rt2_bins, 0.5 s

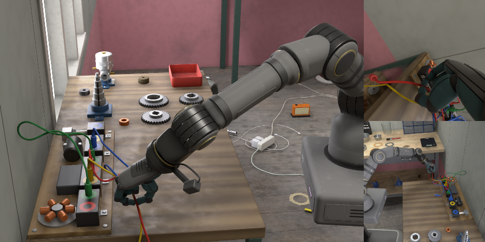R 540 328 69, 7 -33 -94, 98 20 0, 0, tips 15 32 90, 16 43 91, 6 38 53. Camera 371 1163 645, 9 -90 -43, -100 -9 0

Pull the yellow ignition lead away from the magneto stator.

0 104 122 183 127 129 143 255 128 128 128 128 128 128 128 128 128
